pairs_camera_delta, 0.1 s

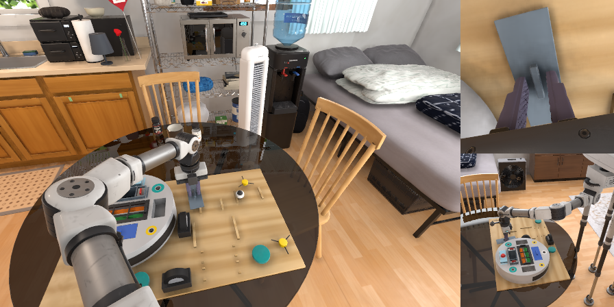R -140 147 826, 1 81 59, 96 -17 22, 22. Base. Camera 656, 0 -79 -61

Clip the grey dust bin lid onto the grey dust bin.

position x=+0 y=+0 z=+0 grip=-22 | base forward=+0 left=+0 turn_left=+0.0
